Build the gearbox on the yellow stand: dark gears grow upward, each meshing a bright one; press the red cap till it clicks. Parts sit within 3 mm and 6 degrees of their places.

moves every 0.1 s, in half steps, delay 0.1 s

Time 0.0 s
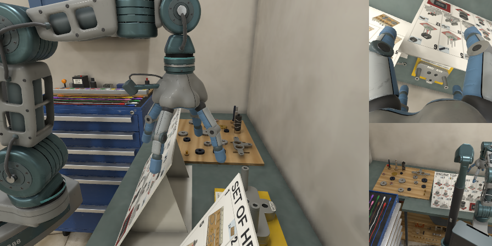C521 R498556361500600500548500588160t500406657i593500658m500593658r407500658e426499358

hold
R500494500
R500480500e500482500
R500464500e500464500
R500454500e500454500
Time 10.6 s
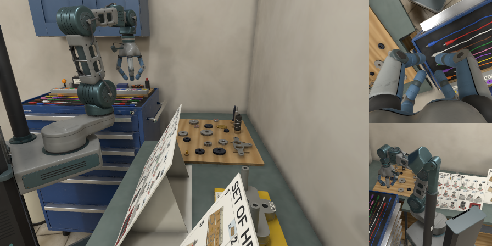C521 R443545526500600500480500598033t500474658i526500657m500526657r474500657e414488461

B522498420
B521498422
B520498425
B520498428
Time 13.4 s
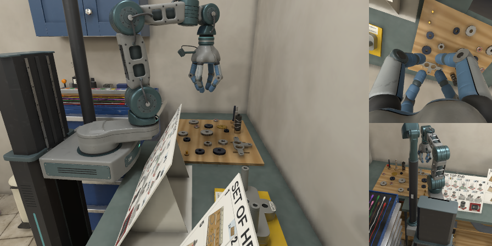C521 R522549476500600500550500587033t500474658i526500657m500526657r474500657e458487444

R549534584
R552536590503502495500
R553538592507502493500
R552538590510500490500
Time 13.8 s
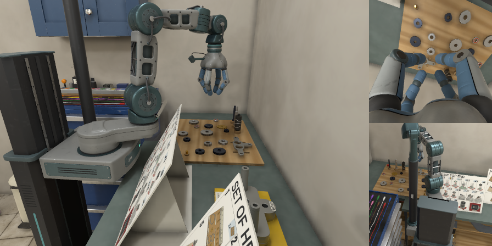C521 R533556494502600501550498586033t500474658i526500657m500526657r474500657e471488456

R552536590514500487500
R550536590515502483500
R550536590515502483500
R552536590515500483500
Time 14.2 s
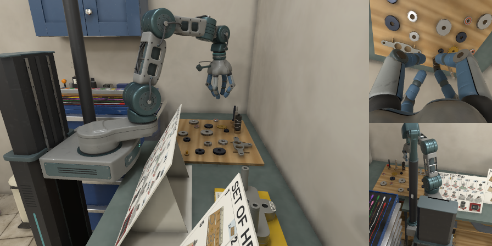C521 R544564514512599510550486585034t500474658i526500657m500526657r474500657e479491466

R552538590515500483500
R552538588515502483500
R550536590513502485500
R552536590512502487500
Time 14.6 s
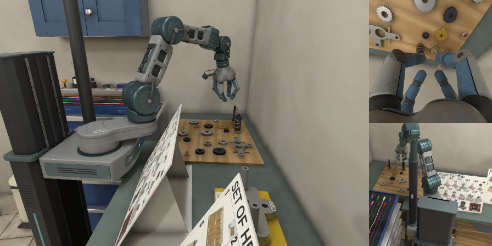C521 R556573533522596519549473583034t500474658i526500657m500526657r474500657e486497476

R552536590508500490500
R554536589507500493500
R554536587
R548534576
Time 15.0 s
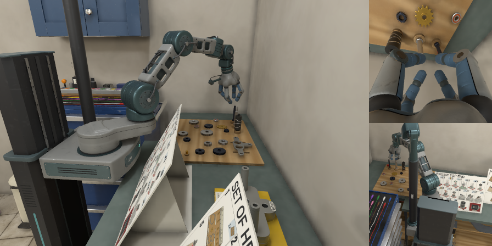C521 R567580552526594522547467582034t500474658i526500657m500526657r474500657e496511491

R537530564
R527522542
R514518522
R508510509
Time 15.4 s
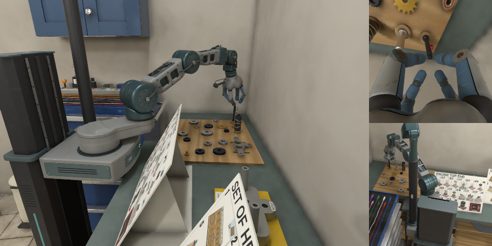C521 R573586562526594523547467582034t500474658i526500657m500526657r474500657e501527499

hold
hold
hold
R496514499
R493528497
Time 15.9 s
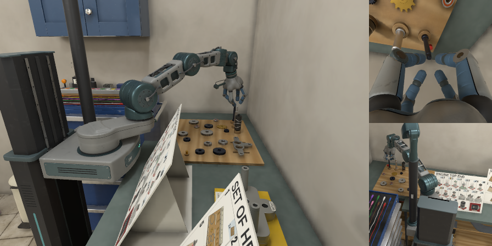C521 R573587562527594523547466582034t500474658i526500657m500526657r474500657e501527500

R494532499
R498530498
R498528500
R500522500
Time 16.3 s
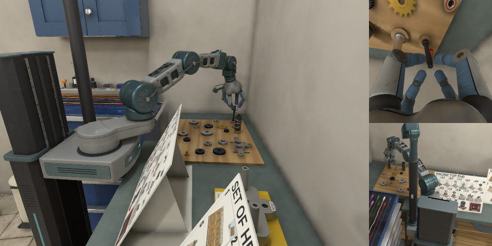C521 R572594562527594523547466582034t500474658i526500657m500526657r474500657e501526499

R500512500
hold
hold
Rt500506500i495500500m500495500r505500500
R500502500
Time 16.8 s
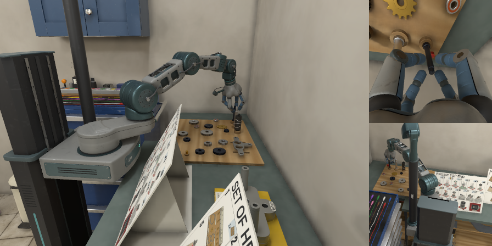C521 R572596562527594523547466582033t500474658i526500657m500526657r474500657e501527499

Rt500506499i495500500m500495500r505500500
Rt500506499i495500500m500495500r505500500
Rt500506500i495500500m500495500r505500500
Ri495500500m500495500r505500500
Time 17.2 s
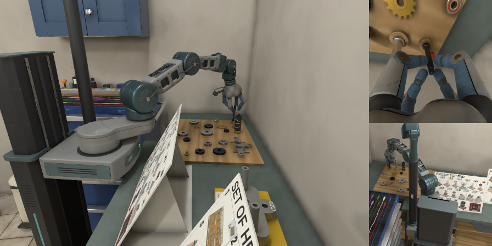C521 R572596562527594523547466582019t500482657i520500658m500520658r480500658e501527499

Rt500505500i495500500m500495500r505500500
Ri495500500m500495500r505500500
Rt500500499i495500500m500500499r505500500
Rt500502499i498500499m500497499r501500499
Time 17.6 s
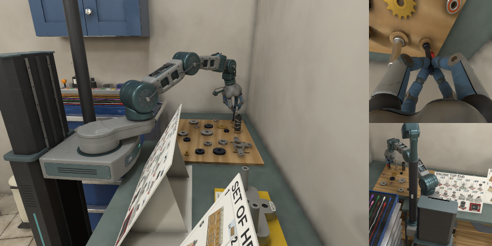C521 R572596562527594523547466582012t500485658i516500658m500517659r485500658e501527499

Rt500508496i490500495m500488494r509500495
R500498500t500514493i482500489m500479489r518500489
R500486500t500517491i476500485m500474485r524500485
R500472498m500475485
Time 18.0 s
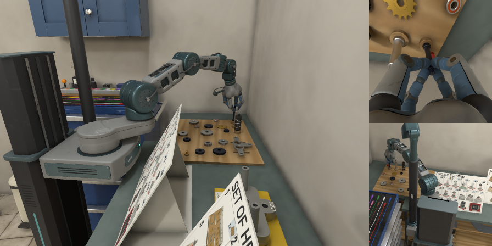C521 R572595562526594523547467582009t500487657i514500657m500515658r486500657e501527499

R497456495
R494448489500502500500
R482454469
R469468447500502500500
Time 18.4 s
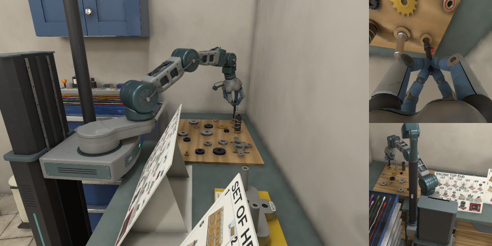C521 R570586559527594523548467581009t500487657i514500657m500515657r487500657e499520496

R458476423500504500500
R454482409500504500500
R454486401498506500500
R457488398498506502500
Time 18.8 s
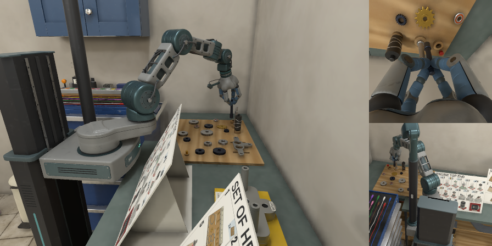C521 R561582541529593522550466580009t500487657i514500657m500515657r487500657e490501482

R461486398498506502500
R465486395498508502500
R471488394498508502500
R475488393498508502500e459472439
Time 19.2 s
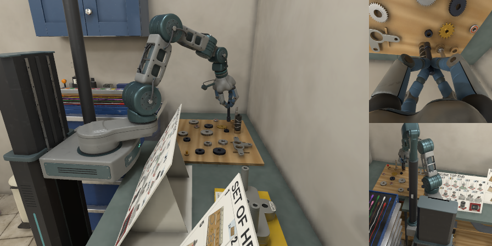C521 R554579519530593521554466577009t500487657i514500657m500515657r487500657e481492466

R479488394498508502500
R481488394496508503500
R487488391497510505500
R489486392499510504500
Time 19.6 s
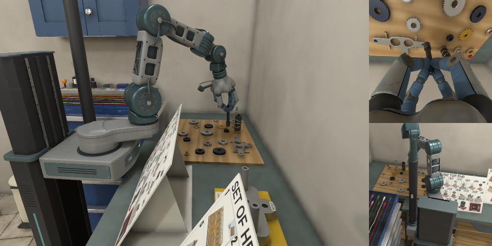C521 R550577496530594518559467573009t500487657i514500657m500515657r487500657e472488453

R489486392498508502500
R493486391498508502500
R495486391498510502500
R497486393498510502500
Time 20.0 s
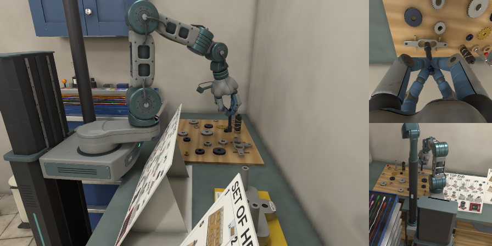C521 R548574473530594516565468569009t500487657i514500657m500515657r487500657e465487442

R497486393498510502500
R499486392498510502500
R499488392498508502500
R499488392498508502500
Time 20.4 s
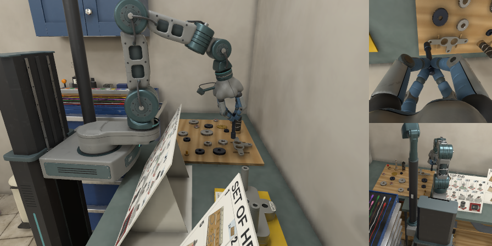C521 R547571450530595513569469565009t500487657i514500657m500515657r487500657e460487434

R501486392500510502500
R501486392500508500500
R499486392498508500500
R499486392498508500500
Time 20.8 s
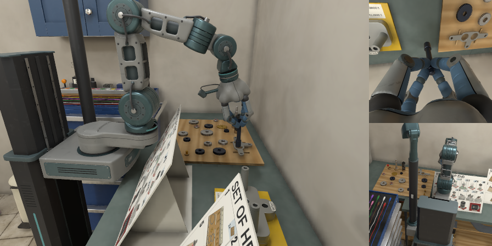C521 R547568426530595511574470561009t500487657i514500657m500515657r487500657e459487427

R498486394500508502500
R497486393500508502500
R495488393500506500500
R492492400500506500500
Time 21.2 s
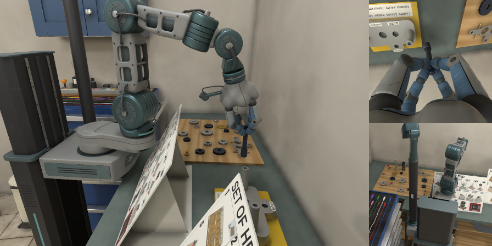C521 R546566404529595509577471557009t500487657i514500657m500515657r487500657e461487419

R491504414
R492520430498504500500
R495546446
R496568458
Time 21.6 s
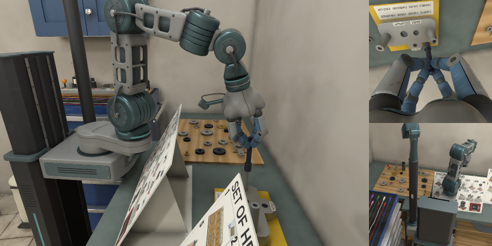C521 R545570388529595508578471555009t500487657i514500657m500515657r487500657e464487412

R496572470500502500500
R496562480
R496544491
R497528496
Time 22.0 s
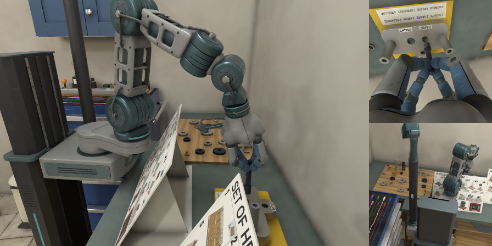C521 R544584383529595508579471554009t500487657i514500657m500515657r487500657e469488407

R500512500
hold
hold
Rt500514492i476500485
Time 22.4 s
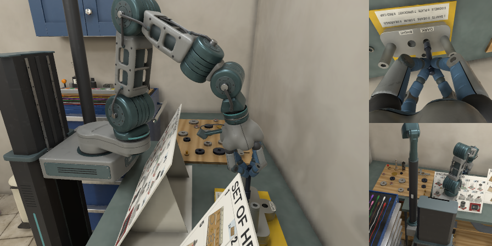C521 R544585383529595508579471554009t500487657i514500657m500515657r487500657e470488407

hold
R498504500
R498508500
R498510498
R498510498
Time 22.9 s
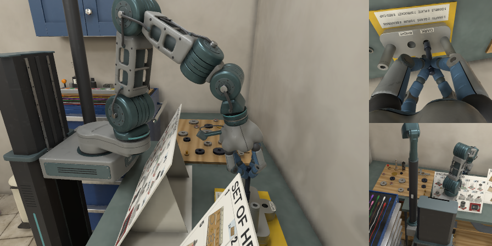C521 R544587383529595508579471554009t500487657i514500657m500515657r487500657e470488407

R498510500500500498500
R500510500
R500510500
R500510500
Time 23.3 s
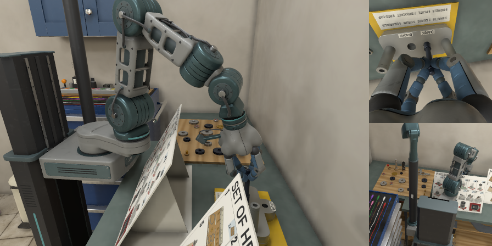C521 R543590383530595508579471554009t500487657i514500657m500515657r487500657e471488406

R500510500
R500510500
R500510500
R500510500
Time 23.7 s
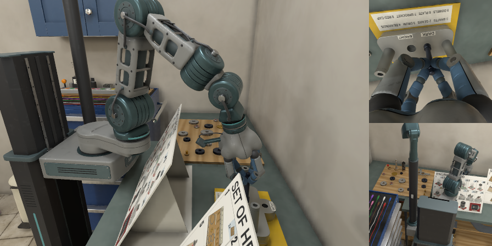C521 R543592383530595508579471554009t500487657i514500657m500515657r487500657e472489405

R500510500
R500508500
hold
hold
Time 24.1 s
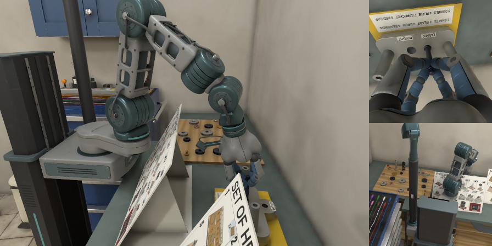C521 R543594383530595508579471554009t500487657i514500657m500515657r487500657e473489405

hold
Rt500509495i485500491m500485492r514500492
R500496500t500501499i497500499m500497499r502500499
R498488500t500498500i502500500m500502500r498500500
R498476502t500496500i504500500m500504500r496500500
R502460510t500492500i508500500m500507500r492500500
R504450522t500488500i512500500m500510500r489500500
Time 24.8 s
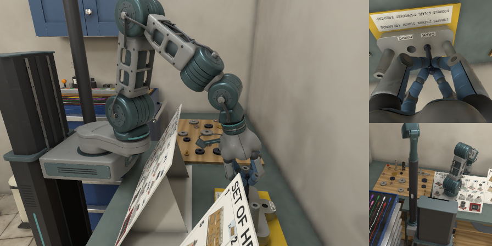C521 R543590383530595508579471554015t500484657i517500657m500518658r483500657e471488407

R507460547499498504500t500491500i509500500m500508500r491500500
R513478575498496509500
R519492596497496515500
R521496606494496522500
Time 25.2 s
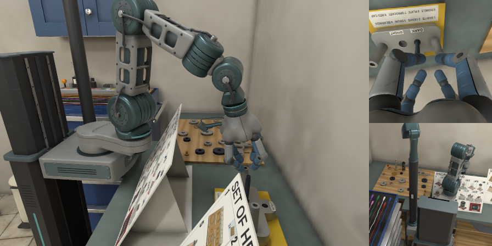C521 R545583395526596507579474556034t500474657i526500657m500526658r474500657e470487415

R522498610491494526500
R522498612491492528500
R520498610492492524500
R520498610493494518500
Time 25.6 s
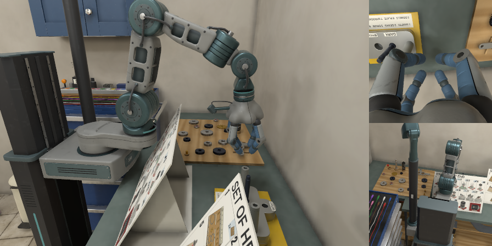C521 R550583418507600503579493560034t500474657i527500657m500527658r473500657e481489426

R518498611496494511500
R518498611499492504500
R519498608500492500500
R519498606500492500500
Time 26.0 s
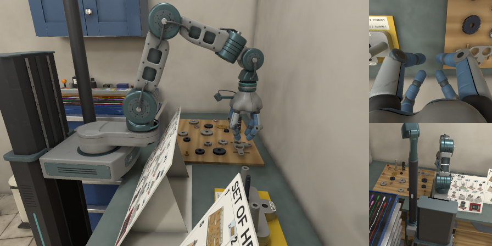C521 R554582442500600500576500565034t500474657i527500657m500527658r473500657e487491437

R519498608500490500500
R517498609502490498500
R517498609502492498500
R517498609503492495500
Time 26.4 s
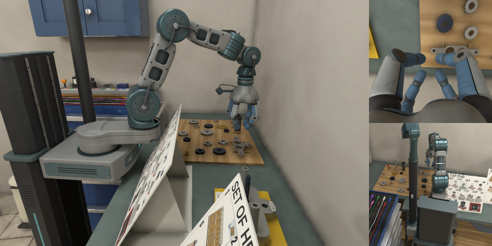C521 R558582465500600500572500569034t500474657i527500657m500527658r473500657e492494449

R517498609505492493500
R515498609505492493500
R515498609504492491500
R517498609506492491500
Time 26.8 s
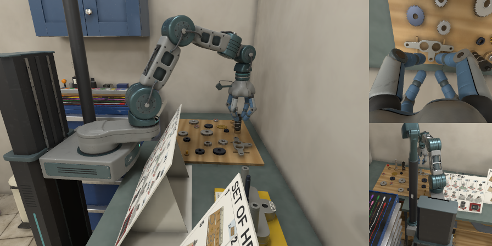C521 R562581489504600502568495573034t500474657i527500657m500527658r473500657e496498460

R517498607508492490500
R519498606508492488500
R517498609506492491500
R517498609506494491500
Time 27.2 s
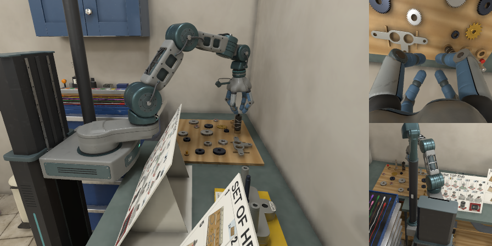C521 R566581512511599507563487577034t500474657i527500657m500527658r473500657e499503472

R517498607505496493500
R517498605505494493500
R516500593
R515504577
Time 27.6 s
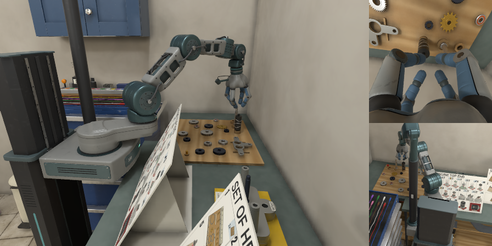C521 R569581535515598510559483579034t500474657i527500657m500527658r473500657e502515487

R510508551502498498500
R506510529
R502504512
hold
